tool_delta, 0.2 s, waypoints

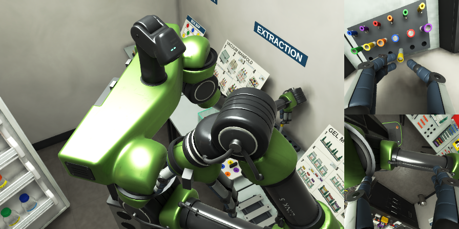R 7 512 285, 0 100 0, 95 0 -30, 126, tips 0 -75 146, 12 74 147, -12 74 147. L 527 1216 1129, 0 100 -2, -6 2 100, 22, tips 0 20 146, 12 -19 147, -12 -18 146. Base. Camera 2148, -5 71 70, 100 7 0

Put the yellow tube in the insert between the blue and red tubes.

R500500500 L496500501500499501501i500500500m500500500 B500500500
